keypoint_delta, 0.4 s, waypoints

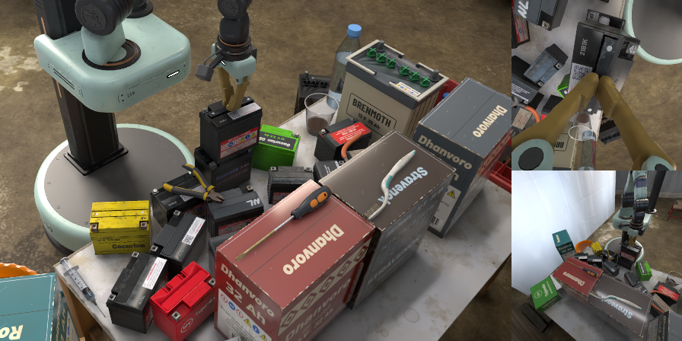R -1 689 858, 1 100 -1, -59 1 81, 0. Camera 915, 5 72 70, 100 -7 0

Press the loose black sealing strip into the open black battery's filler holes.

R502501499503500497498501504
